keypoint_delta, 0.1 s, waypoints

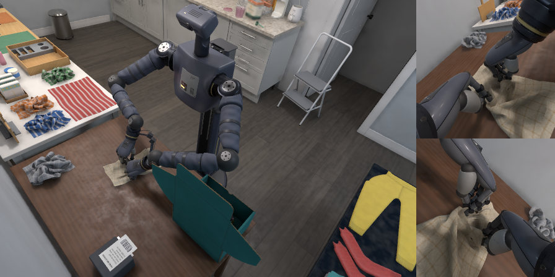R -292 1043 810, 6 100 -4, -50 0 -87, 0, tips 14 38 123, 21 48 125, 3 47 123, -13 46 122, -28 49 109. L -244 1026 749, -3 96 29, 99 0 10, 0, tips 6 -51 119, 21 -43 123, 4 -65 123, -13 -51 122, -28 -53 110. Base. Camera 1057, 8 71 70, 99 -11 0

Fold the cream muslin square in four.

R500504500502500505498501497t506538478i497476488m502493496r500500500l500500500 L499501500501500499501500499t515473483i497518489m500507498r500501500l500500500
